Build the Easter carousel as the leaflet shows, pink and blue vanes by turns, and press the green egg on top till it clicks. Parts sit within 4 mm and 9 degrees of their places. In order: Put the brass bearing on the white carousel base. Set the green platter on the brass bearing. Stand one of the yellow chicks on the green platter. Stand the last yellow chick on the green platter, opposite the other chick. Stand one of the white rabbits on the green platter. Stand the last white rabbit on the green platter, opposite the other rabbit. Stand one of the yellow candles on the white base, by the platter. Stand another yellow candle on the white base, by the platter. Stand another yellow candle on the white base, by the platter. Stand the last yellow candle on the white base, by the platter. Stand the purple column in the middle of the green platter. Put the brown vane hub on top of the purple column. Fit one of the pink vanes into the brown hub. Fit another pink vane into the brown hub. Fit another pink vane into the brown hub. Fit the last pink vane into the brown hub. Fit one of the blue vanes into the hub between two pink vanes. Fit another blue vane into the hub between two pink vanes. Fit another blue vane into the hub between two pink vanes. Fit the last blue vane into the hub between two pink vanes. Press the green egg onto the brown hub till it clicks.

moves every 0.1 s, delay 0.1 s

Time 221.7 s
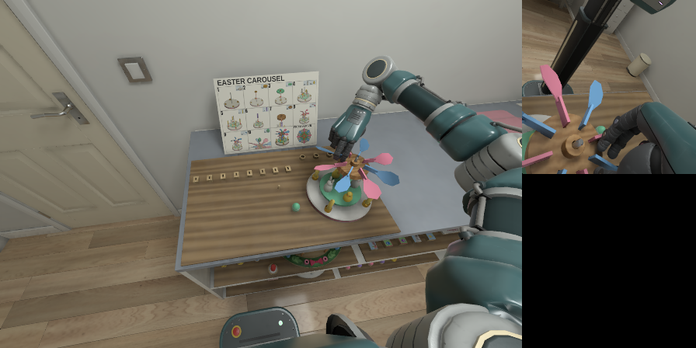C552 R562607352497600499437497422016t515531625i524562626m506562625r490541563l479538557e600562298

R497479497500504500500r500500502
R491476494500514500500l500500502
R485480490500526499500r500500502
R480487486501537499500r500499501e525494471
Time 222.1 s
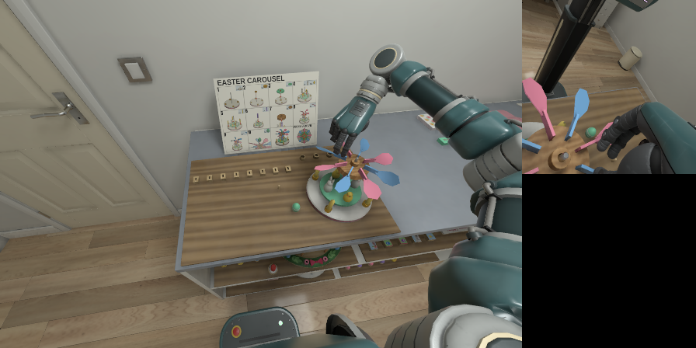C552 R559598350498600499423498436016t515531625i524562626m506562625r490541565l479539559e603559294

R477495484501544500500
R476498483500547500500
R475499484500547501500
R475499484500547500500
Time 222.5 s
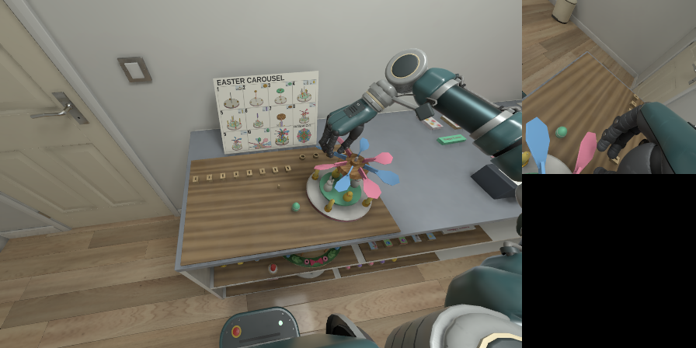C552 R549596344499600501400499495016t515531625i524562626m506562625r490540566l479539559e614557279

R475499484500546500500
R476499485501543500500
R478499486501541500500
R479499486500539500500
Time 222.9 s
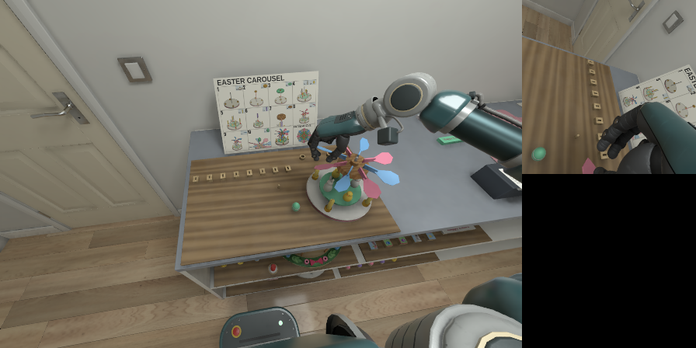C552 R541596339500600501412500548016t515531625i524562626m506562625r490540566l479539559e618556271

R478499486500539501500
R477499486500540500500e496497514
R477498485500541500500
R476498485500543500500
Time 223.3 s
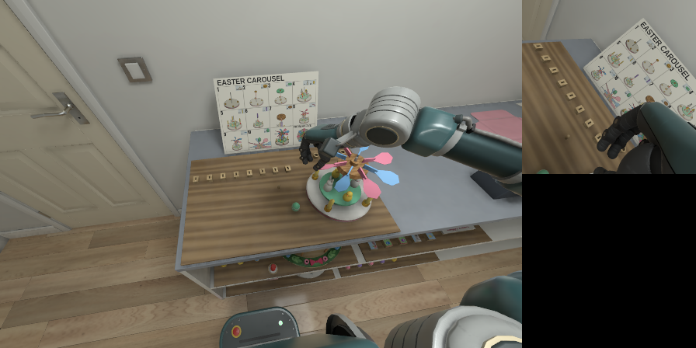C552 R532596334501600501452500588016t515531625i524562626m506562625r490540566l479539559e618556272

R476500485500545500500
R476506486500545500500
R478524487500542500500e453511555
R482544488499534499500e457513543
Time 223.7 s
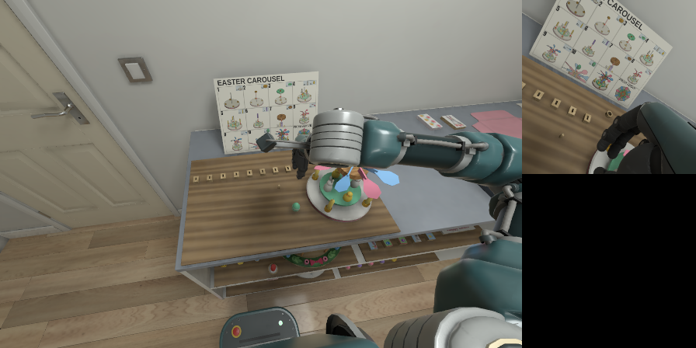C552 R523598328499600501512499599016t515531625i524562626m506562625r490540566l479539559e605557293

R490558492499520499500e474519522
R500563497e493524503
R512562502e508525488
R519556506500500499500e516520483
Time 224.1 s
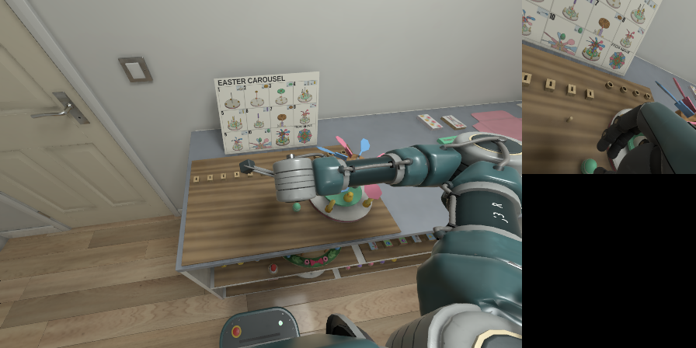C552 R522624326500600500536500593016t515531625i524562626m506562625r490540566l479539559e595567302

R519544506e513514484
R514531505e511512486
R506515502e507508491
R502504500
